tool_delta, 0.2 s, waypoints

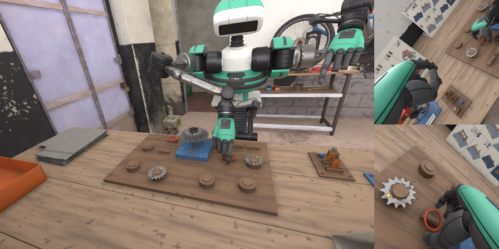R 116 385 517, 0 100 -2, -30 -2 -95, 35, tips 15 13 125, 15 82 126, 6 44 74, -10 40 66, -21 40 59. L 440 140 554, -1 100 1, 67 0 74, 0, tips 33 -78 94, 29 -110 122, 6 -40 64, -10 -38 59, -22 -37 54. Base. Camera 421, -4 43 90, 100 10 0

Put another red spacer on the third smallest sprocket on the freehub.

R500500500500500500491t500507500i500492500m500500500r500500500l500500500 L500500500t500500500i500499500m500501500r500500501l500500500 B500500500
